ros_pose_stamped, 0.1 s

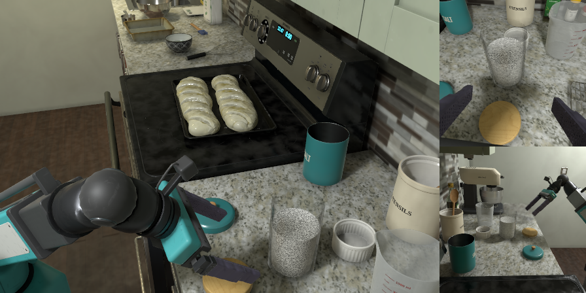R 188 -576 151, 62 -37 -69, -61 -78 -14, 128. Camera -275 -816 685, 73 42 -54, 49 -87 -1
pose: {position: {x: 0.1877, y: -0.5763, z: 0.1512}, orientation: {x: 0.860, y: -0.325, z: 0.388, w: 0.068}}
gripper: {position: 0.1280}

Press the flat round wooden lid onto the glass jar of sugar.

pose: {position: {x: 0.1961, y: -0.5688, z: 0.1252}, orientation: {x: 0.871, y: -0.365, z: 0.321, w: 0.077}}
